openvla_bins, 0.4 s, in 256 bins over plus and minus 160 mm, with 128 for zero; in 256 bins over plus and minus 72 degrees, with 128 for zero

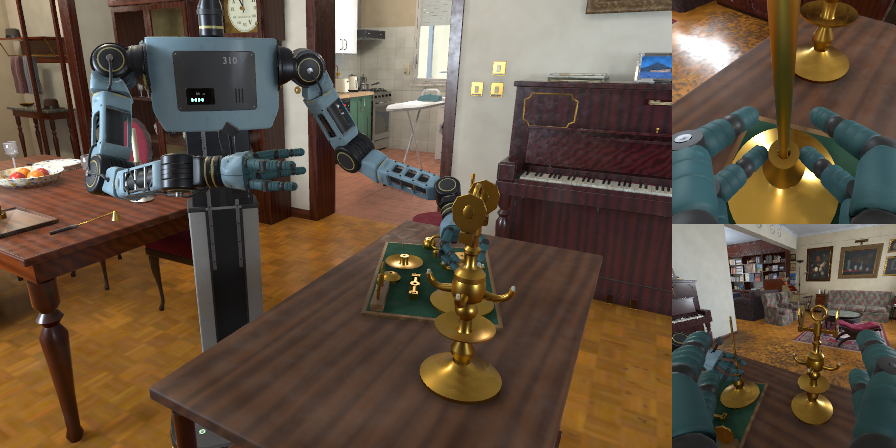R -78 -104 899, 100 -4 -7, -5 32 -95, 112, tips 19 -66 131, 19 66 131, -19 66 131, -19 -66 131. L 303 90 1123, 4 77 -64, -100 2 -4, 40, tips 19 28 131, 19 -28 131, -19 -21 130, -19 21 130. Base. Camera 570, 0 -95 -32

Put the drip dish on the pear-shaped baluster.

128 128 128 128 128 128 255 128 128 128 128 128 128 128 128 128 128 128 128 127 126 133 128 128 128 90 128 128 128 128 128 128 128 127 128 128 129 128 128 128 128
